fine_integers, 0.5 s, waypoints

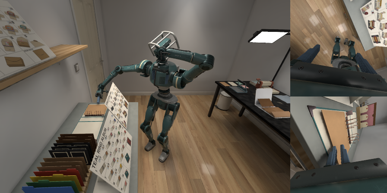R 507 -492 874, 63 63 -45, 32 32 89, 12. L 313 163 1270, 0 0 -100, 0 -100 0, 110. Base. Camera 1075 688 1649, -65 -57 -50, -67 74 2
50693,-49230,87438,9143,21946,13511,1234,31269,16313,126955,31407,27,2,11000,0,0,0

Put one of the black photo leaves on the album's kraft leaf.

48810,-50998,93571,8168,22521,12786,1234,31260,16317,126956,31406,28,3,11000,-5,28,3
